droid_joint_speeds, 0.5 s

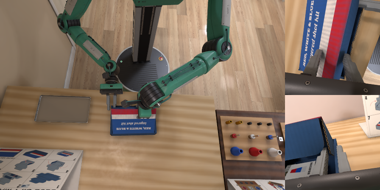R joints 0 37 -31 113 -46 -44 81, 592 -284 972, 98 -9 -15, -9 -99 -4, 18. L joints 68 -4 -72 64 64 -86 -32, 636 -154 1019, 4 -18 -98, -100 7 -6, 45. Torso joints 779. Base. Camera 821 -217 1791, -32 11 -94, 13 99 7

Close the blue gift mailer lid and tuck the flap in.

[-0.36, 0.78, 0.26, 0.43, 0.79, -0.02, 0.17, 0.40, -0.07, 0.12, -0.13, 0.35, -0.31, 0.15, 0.23, 0.61, 0.001, 0.000, 0.000, 0.000]
